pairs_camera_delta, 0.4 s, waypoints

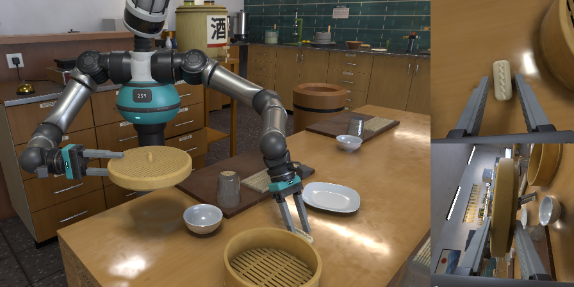R -236 50 821, 99 4 -13, 1 93 36, 35. L 215 223 849, 29 96 -3, -80 23 -56, 41. Camera 538, -1 -93 -36

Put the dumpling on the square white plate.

R: position x=+0 y=-1 z=+0 rotation rx=-0.1 ry=+0.1 rz=-0.3 grip=-35 | L: position x=+1 y=+1 z=+0 rotation rx=+0.0 ry=+0.0 rz=-0.1 grip=-3
